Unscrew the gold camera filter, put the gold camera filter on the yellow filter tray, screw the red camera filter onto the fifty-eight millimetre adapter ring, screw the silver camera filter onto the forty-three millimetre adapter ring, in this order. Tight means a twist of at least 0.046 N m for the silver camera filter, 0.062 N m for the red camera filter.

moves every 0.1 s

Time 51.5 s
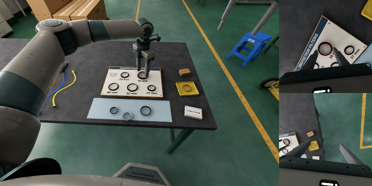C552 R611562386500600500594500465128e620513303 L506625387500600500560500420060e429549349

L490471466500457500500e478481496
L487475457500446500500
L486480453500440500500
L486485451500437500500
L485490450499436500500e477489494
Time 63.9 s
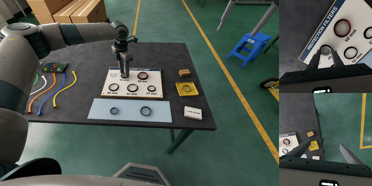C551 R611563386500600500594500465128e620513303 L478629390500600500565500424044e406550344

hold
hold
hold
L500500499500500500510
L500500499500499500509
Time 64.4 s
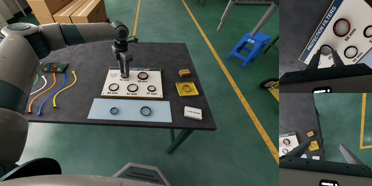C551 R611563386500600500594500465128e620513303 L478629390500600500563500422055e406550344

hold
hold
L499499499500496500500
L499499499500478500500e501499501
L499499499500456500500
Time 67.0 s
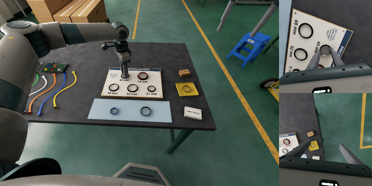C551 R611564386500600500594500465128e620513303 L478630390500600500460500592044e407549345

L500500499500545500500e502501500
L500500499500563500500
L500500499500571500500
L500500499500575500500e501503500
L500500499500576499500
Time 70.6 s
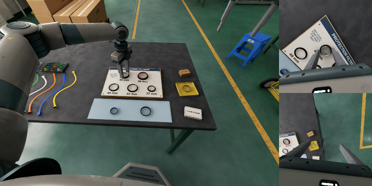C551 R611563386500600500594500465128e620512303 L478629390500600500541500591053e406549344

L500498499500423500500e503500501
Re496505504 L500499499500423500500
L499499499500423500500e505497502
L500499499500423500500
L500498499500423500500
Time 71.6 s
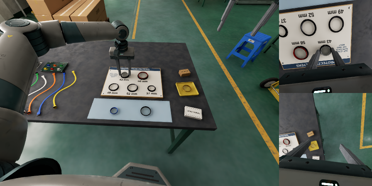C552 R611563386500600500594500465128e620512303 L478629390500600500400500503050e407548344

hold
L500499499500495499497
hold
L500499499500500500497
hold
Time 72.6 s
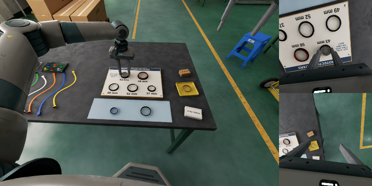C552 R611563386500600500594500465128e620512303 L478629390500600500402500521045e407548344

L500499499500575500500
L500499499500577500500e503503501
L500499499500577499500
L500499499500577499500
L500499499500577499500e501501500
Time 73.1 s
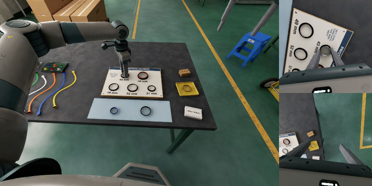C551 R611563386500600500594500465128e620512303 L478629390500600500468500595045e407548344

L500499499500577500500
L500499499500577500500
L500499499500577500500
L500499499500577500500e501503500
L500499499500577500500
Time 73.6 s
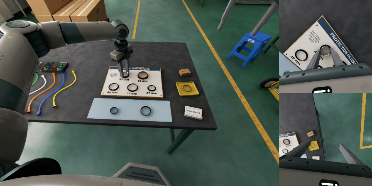C552 R611562386500600500594500465128e620512303 L478628390500600500566500575045e407549344

L500499499500577500500
L500499499500577500500e503503501
L500499499500574499500
L500499499500570499500e501501501
L500499499500564499500
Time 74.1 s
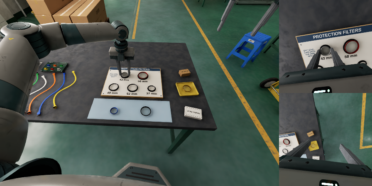C552 R611563386500600500594500465128e620512303 L478629390500600500599500484045e406550344

L500499499500558500500
L500499499500550500500
L500499499500542500500e502501501
L500499499500529499500
hold
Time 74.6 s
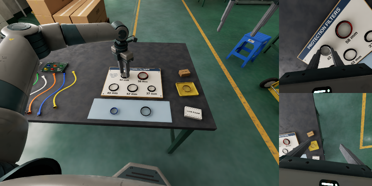C551 R611563386500600500594500465128e620513303 L478629390500600500568500427045e406550344

hold
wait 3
L500499499500500500510
hold
hold
hold
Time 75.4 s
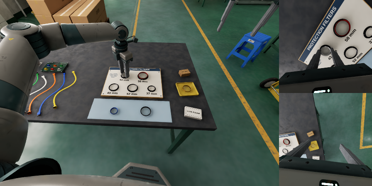C552 R611563386500600500594500465128e620513303 L478629390500600500564500423045e406550344

hold
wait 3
L499496499
L499492498
L499480497
L499466494500500500540
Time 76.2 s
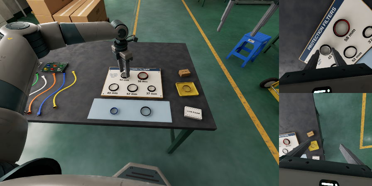C552 R611563386500600500594500465128e620513303 L478627390500600500564500423055e406549344

L497451488500500500540
L495442480500500500540e490468494
L493441474500500500533
L492445471
L493456472
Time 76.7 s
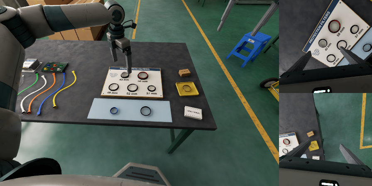C551 R611563386500600500594500465128e620512303 L476607383500600500564500423128e401537341

L494466477
L496479483
L498487490
hold
L499497497
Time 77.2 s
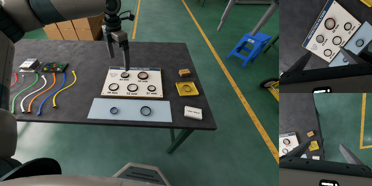C551 R611563386500600500594500465128e620512303 L475598377500600500564500423128e398533339

hold
hold
hold
hold
hold
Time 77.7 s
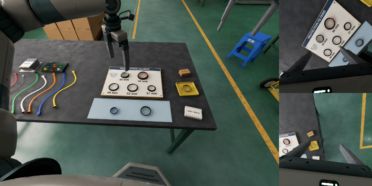C551 R611563386500600500594500465128e620512303 L474598377500600500564500423128e398533339

hold
hold
hold
hold
hold
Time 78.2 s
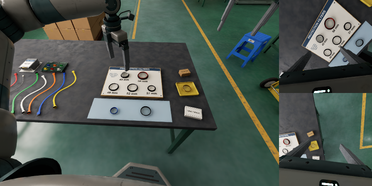C551 R611563386500600500594500465128e620512303 L474598377500600500564500423128e398533339

done
